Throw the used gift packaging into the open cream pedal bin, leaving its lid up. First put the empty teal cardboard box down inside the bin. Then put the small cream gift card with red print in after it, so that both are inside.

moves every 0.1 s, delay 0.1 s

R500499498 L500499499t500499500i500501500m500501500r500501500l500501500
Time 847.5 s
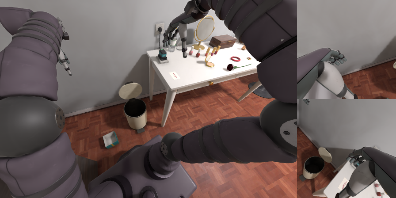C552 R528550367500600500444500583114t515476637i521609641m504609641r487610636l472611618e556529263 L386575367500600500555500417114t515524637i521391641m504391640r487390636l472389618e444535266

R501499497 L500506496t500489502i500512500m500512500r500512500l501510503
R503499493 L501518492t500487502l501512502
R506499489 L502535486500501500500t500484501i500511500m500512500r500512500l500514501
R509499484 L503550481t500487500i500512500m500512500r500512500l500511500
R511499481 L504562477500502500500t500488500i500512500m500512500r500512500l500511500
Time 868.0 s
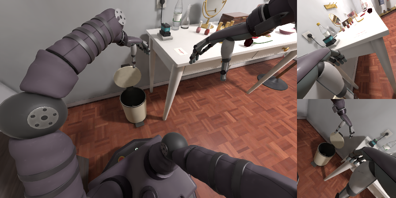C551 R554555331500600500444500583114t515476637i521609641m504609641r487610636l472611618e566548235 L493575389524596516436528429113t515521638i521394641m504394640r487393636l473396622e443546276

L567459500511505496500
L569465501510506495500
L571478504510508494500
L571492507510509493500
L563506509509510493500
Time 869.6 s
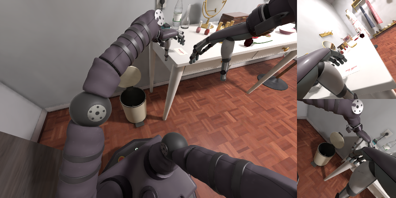C551 R554555331500600500444500583114t515476637i521609641m504609641r487610636l472611618e566548235 L536569395541587528429550450113t515521638i521394641m504394640r487393636l473396622e461557287

hold
L500502499501500499500
L500504499
L500506499502499498500
L500506500502499497500
L500507500502499497500
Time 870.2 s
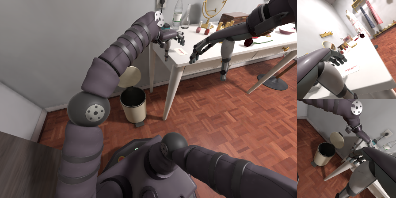C551 R554555331500600500444500583114t515476637i521609641m504609641r487610636l472611618e566548235 L537570395542586529430551450113t515521638i521394641m504394640r487393636l473396622e460556286

L500508500502500497500
L500507500502500497500
L500507500502500497500
L500507500502499497500
L501507499502499497500
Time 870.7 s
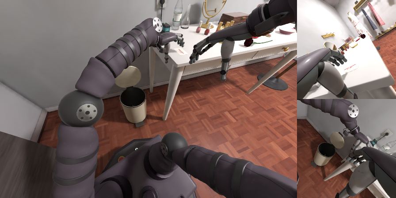C551 R554555331500600500444500583114t515476637i521609641m504609641r487610636l472611618e566548235 L537573396545583532432555452113t515521638i521394641m504394640r487393636l473396622e456554285

L500507499502499497500
L500507500502500497500
L501507500502500497500
L501507500502500497500
L501508500
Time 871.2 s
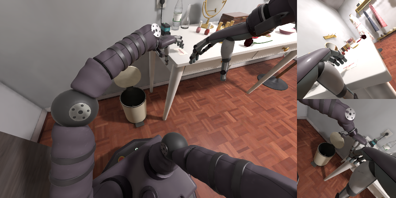C551 R554555331500600500444500583114t515476637i521609641m504609641r487610636l472611618e566548235 L538576396548581534435559453113t515521638i521394641m504394640r487393636l473396622e453554285

L501507500502500498500
L502507500
L502506500501500499500
L502506500
L502507500
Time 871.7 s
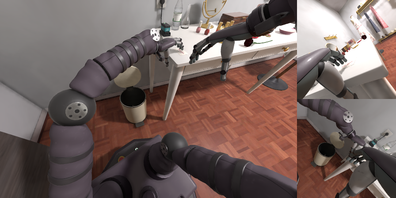C551 R554555331500600500444500583114t515476637i521609641m504609641r487610636l472611618e566548235 L538579396550579536436561454113t515521638i521394641m504394640r487393636l473396622e451554286

L502507500
L502507500
L501507500
L500507500
L500508500m499500500
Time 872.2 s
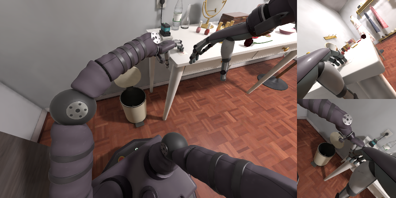C551 R554555331500600500444500583114t515476637i521609641m504609641r487610636l472611618e566548235 L539581396550579536436562454113t515521638i521393641m504393640r487393636l473396622e451555287

L500499499500500500500
Li500502500m499502501
Li500503500
Lm500503501
Li501502501
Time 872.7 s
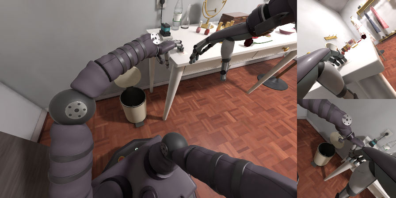C551 R554555331500600500444500583114t515476637i521609641m504609641r487610636l472611618e566548235 L539581397550578536437562454113t515521638i521393640m504393641r487393636l473396622e451555287

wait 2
L500501500
L499502500i500502500
L496502498
L491502497m500502500
L484502494
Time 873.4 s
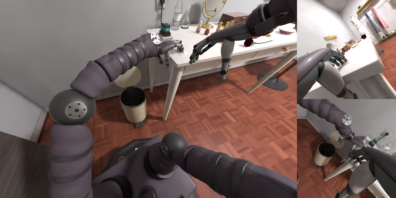C551 R554555331500600500444500583114t515476637i521609641m504609641r487610636l472611618e566548235 L539581396550578537437562454113t515521638i521393640m504393641r487393636l473396622e450555286

L477501492
L472501491
L469501490
L468500490i499503501m500504500
L468500490
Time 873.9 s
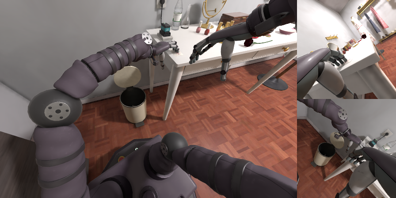C551 R554555331500600500444500583114t515476637i521609641m504609641r487610636l472611618e566548235 L529582393551578537437562454114t515521638i521393640m504393640r487393636l473396622e441552283

L471500491499500501500
L476501492
L482501494
L487501495i500503501m500504501
L491501497
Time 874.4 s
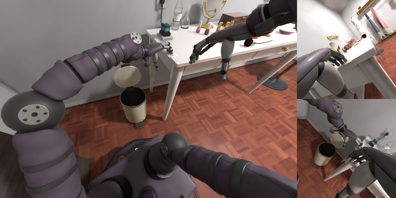C551 R554555331500600500444500583114t515476637i521609641m504609641r487610636l472611618e566548235 L521581390550578536437562454113t515521638i521393641m504393640r487393636l473396622e434550280

Li500504501
L497495499i500504500
L498489500i500504500
L498488500
L499490499i500501500
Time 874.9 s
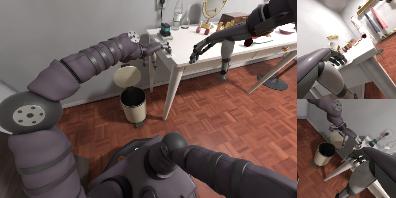C551 R554555331500600500444500583114t515476637i521609641m504609641r487610636l472611618e566548235 L520580390550579536436562454110t515521638i521397641m504397641r487393636l473396622e434550280

Li500498500m500498500
Li500497500m500497500
hold
hold
L500498501502500498500t500496501i500503499m500503499r500503500l500499499
L500498502503499496500t500492501i500504499m500504499r500505500l500502499
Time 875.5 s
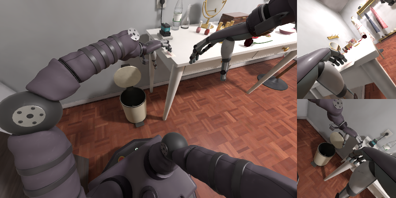C551 R554555331500600500444500583114t515476637i521609641m504609641r487610636l472611618e566548235 L520578390550579536436561453112t515521638i521394641m504395641r487393636l473396622e434549279

L501498504505499493500t500493501i500505500m500505500r500505500
L501497505506498492500t500494500i500506500m500505500r500505500l500501498
L502497506507498491500t500495500i500506500m500505500r500505500l500503499
L502496506508498490500t500495500i500506500m500505500r500505500l500505500
L502496506508499490500t500495500i500506500m500505500r500505500l500505500
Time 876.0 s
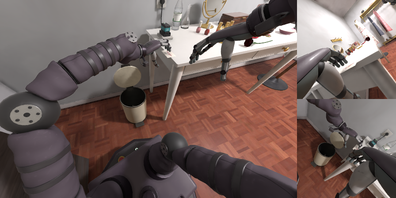C551 R554555331500600500444500583114t515476637i521609641m504609641r487610636l472611618e566548235 L521577392555573541442569456093t515511640i521403640m504402640r487401636l473400621e430551281

L502497506508499489500t500495500i500506500m500505500r500505500l500505500
L502496506508498490500t500496500i500506500m500505500r500505500l500505500
L502496507508498489500t500495500i500506500m500505500r500505500l500505500
L502496506508498490500t500495500i500505500m500505500r500505500l500505500
L502497507508498489500t500495500i500505500m500505500r500505500l500505500
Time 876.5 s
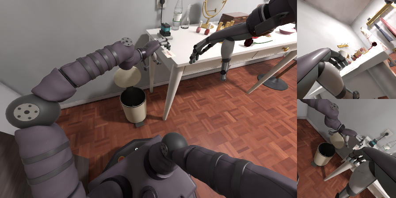C551 R554555331500600500444500583114t515476637i521609641m504609641r487610636l472611618e566548235 L522576395563559550454581464075t515502640i521414640m504411640r487410636l473410621e420563288

L502496506508498490500t500496500i500505500m500505500r500505500l500505500
L502496507508498490500t500497500i500505500m500505500r500505500l500505500
L502496506508499490500i500505500m500505500r500505500l500505500
L501496505507499491500t500498500i500505500m500505500r500505500l500505500
L500497505506499493500t500498500i500504500m500505500r500505500l500505500
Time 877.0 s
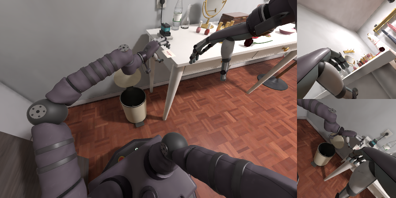C551 R554555331500600500444500583114t515476637i521609641m504609641r487610636l472611618e566548235 L524574398568545557465589471061t516497640i521422640m504419640r487418636l473418621e413579295

L500497503504499494500t499502500i500504500m500505500r500505500l500505500
Li500504500m500505500r500505500l500505500
Lt500503500i500504500m500505500r500505500l500505500
Li500504500m500505500r500505500l500505500
Li500504500m500505500r500505500l500505500
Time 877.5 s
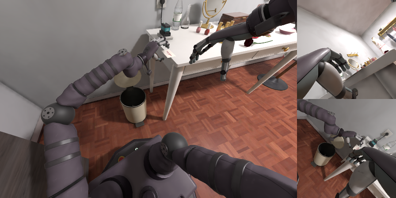C551 R554555331500600500444500583114t515476637i521609641m504609641r487610636l472611618e566548235 L524573400570538560471592475055t515498640i521429640m504428640r488427636l473426621e412586298

Li500504500m500505500r500505500l500505500
Li500504500m500505500r500505500l500505500
Li500504500m500505500r500505500l499505500
Li500504500m500505500r500505500l499505500
Li500504500m500505500r500505500l500505500
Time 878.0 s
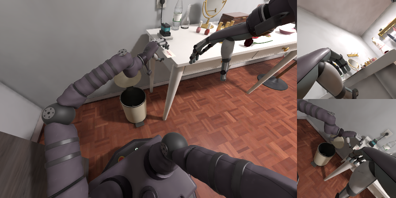C551 R554555331500600500444500583114t515476637i521609641m504609641r487610636l472611618e566548235 L524573400571538560471592475049t515499640i521435640m504435640r488434636l473434621e412586298

Li500504500m500505500r500505500l500505500
Li500504500m500505500r500505500l500505500
Li500504500m500505500r500505500l500505500
Li500504500m500505500r500505500l500505500
Li500504500m500505500r500505500l500505500
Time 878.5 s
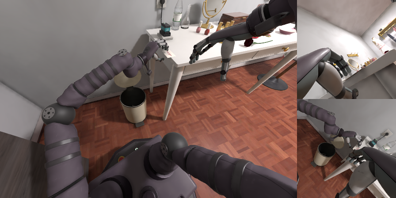C551 R554555331500600500444500583114t515476637i521609641m504609641r487610636l472611618e566548235 L524573400571538560471592475041t515499640i521442640m504444641r488443636l472443621e412586298

Li500504500m500505500r500505500l500505500
Li500504500m500505500r500505500l500505500
Li500504500m500505500r500505500l500504500
Li500504500m500504500r500505500
Li500504500
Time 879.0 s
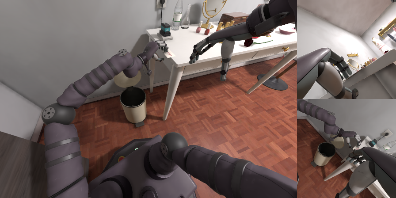C551 R554555331500600500444500583114t515476637i521609641m504609641r487610636l472611618e566548235 L524573400571538560471592475034t515499640i521448640m504452641r487451636l472450621e412586298

Li500504500
Lt500498500i501500500r500503500l500503500
Lt500494500i500500499m500502499r500503500
Lt500493500i500501499
hold
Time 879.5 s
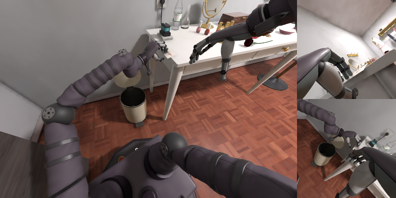C551 R554555331500600500444500583114t515476637i521609641m504609641r487610636l472611618e566548235 L524573400571538560471592475029t515496640i521452640m504453641r487456636l472454621e412586298

hold
hold
hold
hold
hold
hold
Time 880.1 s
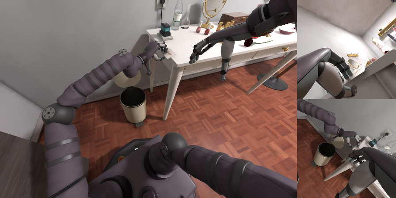C551 R554555331500600500444500583114t515476637i521609641m504609641r487610636l472611618e566548235 L524573400571538560471592475023t515492640i521453639m504454641r487457636l472454621e412586298

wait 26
Lt501488500
Lt501489500
Lt502487499
Lt502486497
Lt502486497
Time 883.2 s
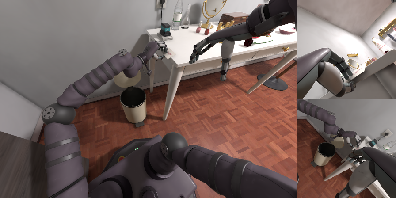C551 R554555331500600500444500583114t515476637i521609641m504609641r487610636l472611618e566548235 L524573400571538560471592475011t517480640i521453639m504454641r487457636l472454621e412586298

Lt502488497
Lt501490498
Lt500489497
Lt499489497m500503498
Lm500504498
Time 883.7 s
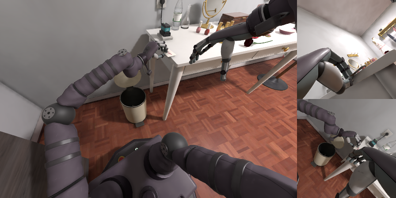C551 R554555331500600500444500583114t515476637i521609641m504609641r487610636l472611618e566548235 L524573400571538560471592475000t518466637i521451640m504452641r487456636l472454621e412586298

Li499503499
hold
hold
L495494498
L490489497
L479480493499500502500
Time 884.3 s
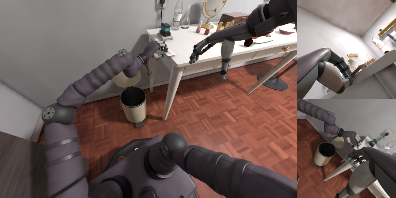C551 R554555331500600500444500583114t515476637i521609641m504609641r487610636l472611618e566548235 L523572400571538560471592475000t518465637i520451640m504452641r487456637l472454621e412585298

L468475489497501504500
L454474485494503508500
L443481482490504512500m500502499
L440493483487504516500i500505498
L445506485484503518500t499495498
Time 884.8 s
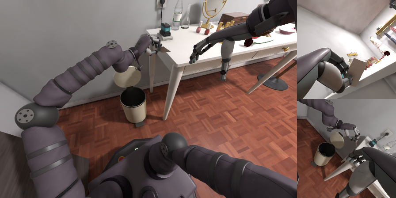C551 R554555331500600500444500583114t515476637i521609641m504609641r487610636l472611618e566548235 L509566395569547555463588471000t518462636i520450641m504454641r487457636l472454621e407566284

L457522490482500519500
L468534495481497519500
L477544498481495519500
L481549499481494519500
L484554497481493519500
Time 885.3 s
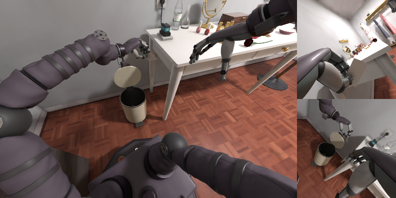C551 R554555331500600500444500583114t515476637i521609641m504609641r487610636l472611618e566548235 L495575391556571542446570454000t518463636i521451641m504454641r487457636l472454621e413553275

L486558494481493518500
L488563490482493518500
L489567486483493518500
L491569482483494517500
L491570480484494516500
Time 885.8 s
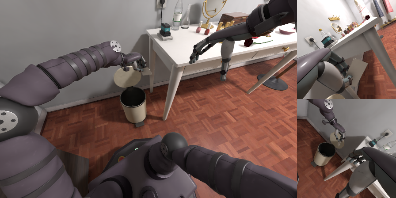C551 R554555331500600500444500583114t515476637i521609641m504609641r487610636l472611618e566548235 L489602388532592524437540433000t518463636i521451641m504454641r487456636l472454621e426547274

L489570481484494516500e531496505
L485569485484494517500
L478563495483494518500
L471556506482494518500
L462546520482494518500
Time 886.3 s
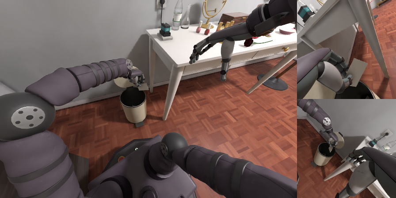C551 R554555331500600500444500583114t515476637i521609641m504609641r487610636l472611618e566548235 L482629381510599504437510423000t518463636i521451641m504454641r487457636l472454621e437548278

L455539530481494518500
L451536537482494518500
L453538538483494517500
L462541531487496513500
L473541521492497509500
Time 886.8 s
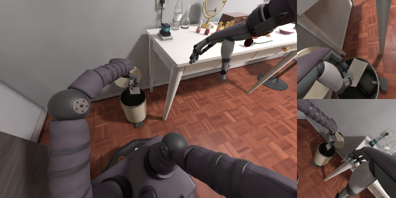C551 R554555331500600500444500583114t515476637i521609641m504609641r487610636l472611618e566548235 L464644392489597480445477420000t518463636i521451641m504454641r487456636l472454621e445567297

L484536512496498505500
L492529505
L497519502
hold
hold
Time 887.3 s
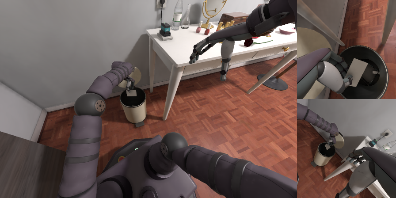C551 R554555331500600500444500583114t515476637i521609641m504609641r487610636l472611618e566548235 L459657396483595474448469420000t518463636i521451641m504454641r487456636l472454621e446576302

hold
hold
hold
L500508500500502500500
L500519500501503500500
L500536501501505500500
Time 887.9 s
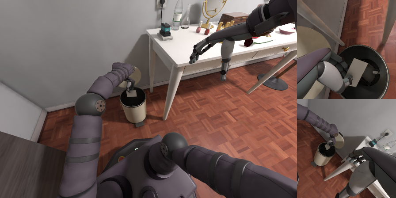C551 R554555331500600500444500583114t515476637i521609641m504609641r487610636l472611618e566548235 L459658396483595474448469420000t518463636i521451641m504454641r487456636l472454621e446577302

L501549501502506500500
L500558501
L500563500501504500500
L500564499
L500564499
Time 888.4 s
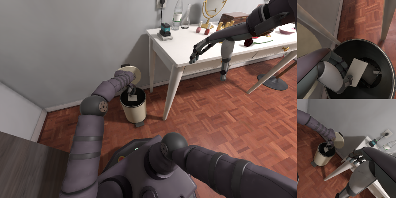C551 R554555331500600500444500583114t515476637i521609641m504609641r487610636l472611618e566548235 L459678396481595477443470423000t518463636i521451641m504454641r487456636l472454621e446587306

L500564499
L499564499
L500564499
L500564499
L500564499
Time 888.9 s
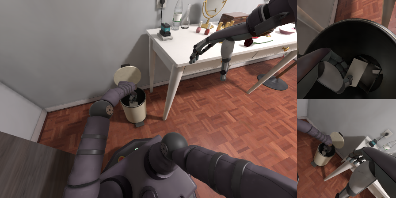C551 R554555331500600500444500583114t515476637i521609641m504609641r487610636l472611618e566548235 L459700396481595477442470424000t518463636i521451641m504454641r487456636l472454621e446599309

L499563499
L500558499
L499551499
L500542499
L500533500
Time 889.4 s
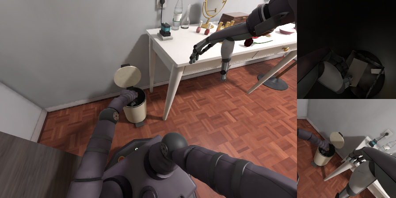C551 R554555331500600500444500583114t515476637i521609641m504609641r487610636l472611618e566548235 L459725396481595477442470424000t518463636i521451641m504454641r487456636l472454621e449621311

L500524500
L500516500
L499509500
hold
hold
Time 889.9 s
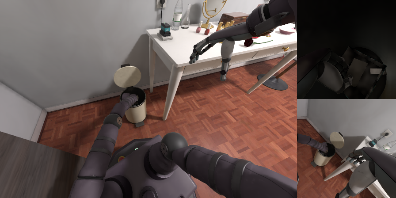C551 R554555331500600500444500583114t515476637i521609641m504609641r487610636l472611618e566548235 L459733396481596477443470424000t518463636i521451641m504454641r487456636l472454621e450630310

hold
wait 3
L501498500
hold
hold
Lt500497499i500502499m500501500
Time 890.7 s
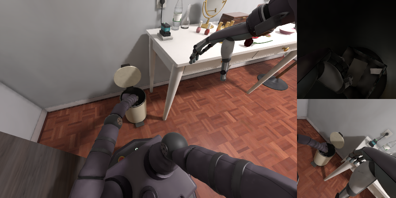C551 R554555331500600500444500583114t515476637i521609641m504609641r487610636l472611618e566548235 L459734396481596477443470424000t518463636i521451641m504454641r487456636l472454621e450630310

L500498500t500501500i500501500m500501500
L500497500t500502500i500498500m500498500r500498500l500498500
L500495500t500504500i500496500m500495500r500495500l500495500
L500490500t499512502i500487500m500484500r500483500l500483500
L500483500t498526503i500477500m500474500r500470501l499472500
L500471500t499531503i500473500m500472500r500469500l500466500
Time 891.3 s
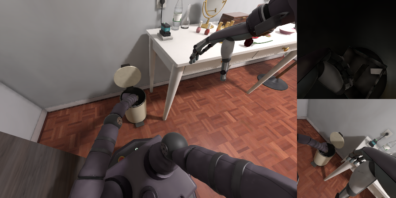C551 R554555331500600500444500583114t515476637i521609641m504609641r487610636l472611618e566548235 L459732396481596477443470424008t517469637i521444641m504446641r487449636l472446621e450629310

L500459500t499537502i500466500m500466500r501470500l501467501
L500446500t499531499i500468500m500473501r500470499l501471499
L500435500m500478499
L500428500t499508498i500492499r500487499
L500425499
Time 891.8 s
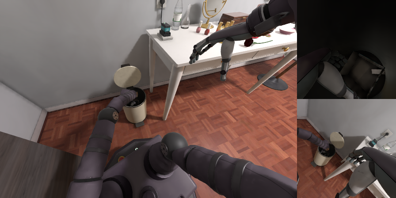C551 R554555331500600500444500583114t515476637i521609641m504609641r487610636l472611618e566548235 L459718397481596477442471424107t515519639i521395641m504399642r487398636l473395621e447612311

L500425499
L501424499
L501424499
L500424500e501459487
L500424500
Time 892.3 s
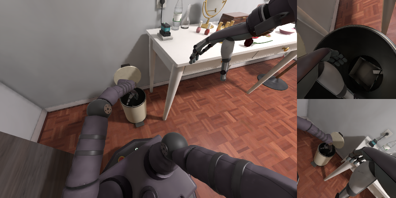C551 R554555331500600500444500583114t515476637i521609641m504609641r487610636l472611618e566548235 L459689396481596478442471424113t515522638i521394640m504394640r488393636l472394620e446591307

L501424499
L503425496
L506425493
L510427487
L514430483
